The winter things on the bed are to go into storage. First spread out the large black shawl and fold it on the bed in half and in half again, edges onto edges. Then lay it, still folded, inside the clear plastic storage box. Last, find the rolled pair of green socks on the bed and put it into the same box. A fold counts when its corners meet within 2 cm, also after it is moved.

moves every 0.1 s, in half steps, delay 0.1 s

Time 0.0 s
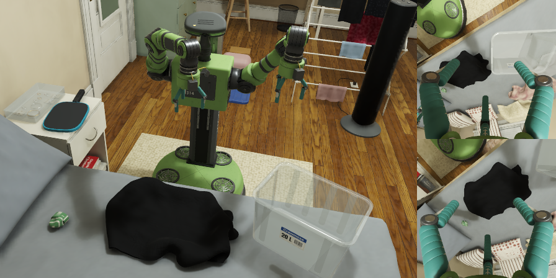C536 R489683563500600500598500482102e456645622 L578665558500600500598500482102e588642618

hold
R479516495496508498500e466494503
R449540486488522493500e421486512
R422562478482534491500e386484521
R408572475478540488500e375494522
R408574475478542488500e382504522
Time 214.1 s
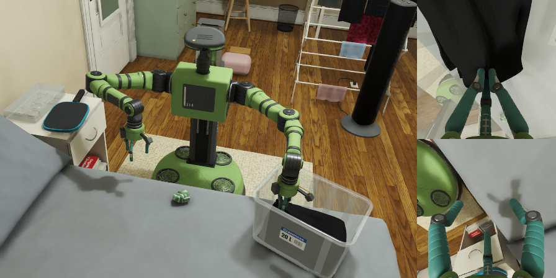C536 R433763588498600491483491402090e383705641 L589765518504600497482498402010e594709590

L520434458487508477500
L523434456486508476500
L523436456486508476500
L524438457484508477500
L524442460485508478500
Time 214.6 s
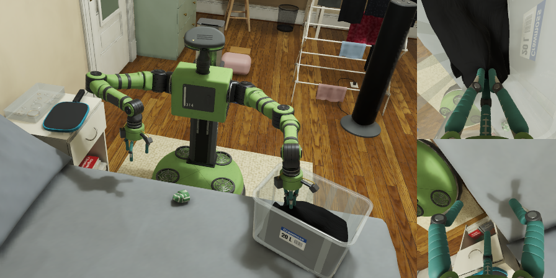C536 R433763588498600491483491402090e383705641 L593751509520597486476491403010e587704587

L518452466489506483500
L512466475493504486500
L507480486
hold
hold
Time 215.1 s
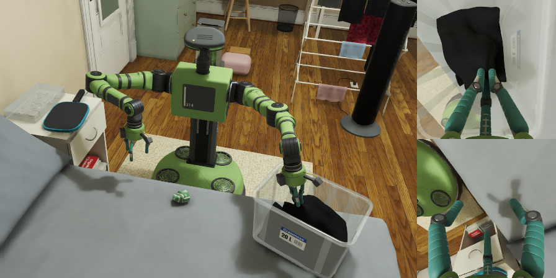C536 R433763588498600491484491402090e383705641 L596744505528594481472488405010e581701585

hold
hold
L500500500499502498500
hold
L492516510503500505500
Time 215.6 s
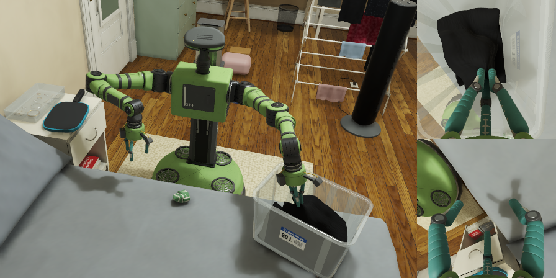C536 R433763588499600491483491402090e383705641 L596744505528594480472488405010e582701585

L479540526511496517500
L470564542517494525500
L467574548520494530500
L465576548518494531500e536526514
L466574542519494528500e523528509
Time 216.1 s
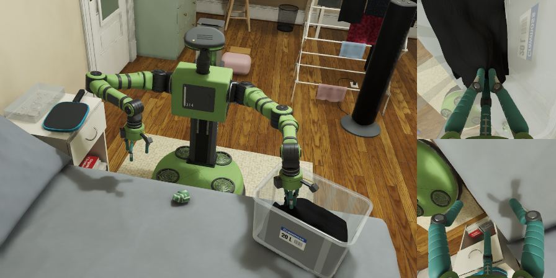C536 R433763588499600491483491402090e383705641 L591756512513599491476494403010e588706587

L469574536516494523500
L471572529513494520500
L476570521511494517500
L478566515510496515500
L484560508508496512500
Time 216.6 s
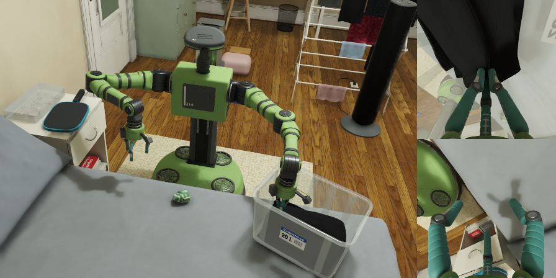C536 R433763588498600491483491402090e383705641 L585771518499600501481501402010e590713587

L489556502
L494544499
L497534495
L498520497
L499510498
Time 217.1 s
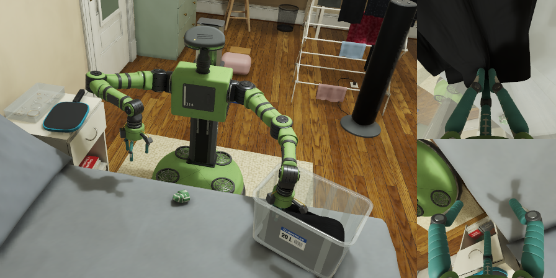C536 R433763588498600491483491402090e383705641 L583780518496600503482502402010e588718586

hold
hold
hold
hold
hold
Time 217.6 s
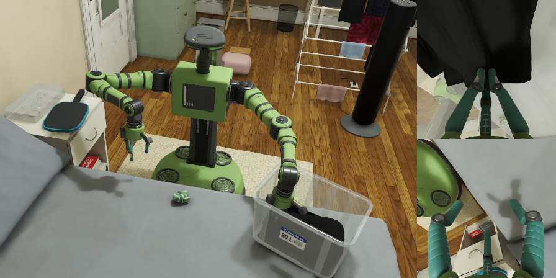C536 R433763588498600491483491402090e383705641 L583781518497600503482502402010e588718586

hold
hold
hold
hold
hold
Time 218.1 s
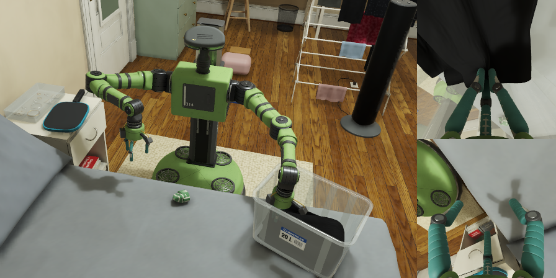C536 R433763588498600491483491402090e383705641 L583781518497600503482502402010e588718586

L515500476488502493500
L529502454478504486500
L542506438471508478500
L546510440472510476500
L546516447474510476500
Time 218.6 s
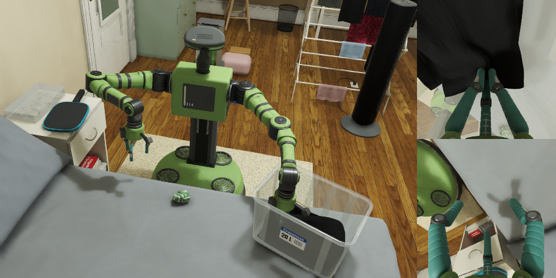C536 R433763588499600491484491402090e383705641 L589781510506599489478491403010e586718585

L545518455478510478500
L535518467483510482500
L528516477488508486510
L514510486493504490500
L507504493
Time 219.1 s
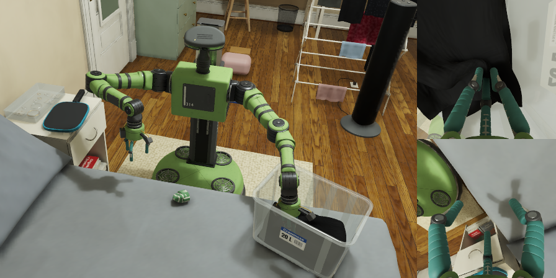C536 R433763588498600491483491402090e383705641 L596785503517596477471483406020e585721585

hold
L502500499500500500520
hold
L500500500
hold
